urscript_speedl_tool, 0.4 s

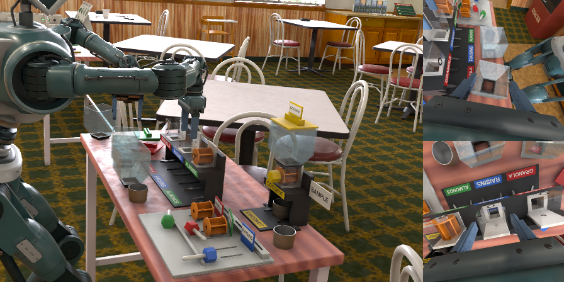R -31 496 1580, 0 100 0, -39 0 92, 73. L -247 499 1703, 9 70 -71, -99 0 -12, 73. Base. Camera 667, 3 31 95, 100 -8 0

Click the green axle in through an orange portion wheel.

speedl(in_tool([0.107, -0.062, -0.083, 0.00, -0.01, 0.40]), a=5) # right
rq_move(87) # right
speedl(in_tool([0.000, 0.000, 0.000, 0.00, 0.00, 0.00]), a=5) # left
rq_move(87) # left
set_base([0.000, 0.000, 0.000])
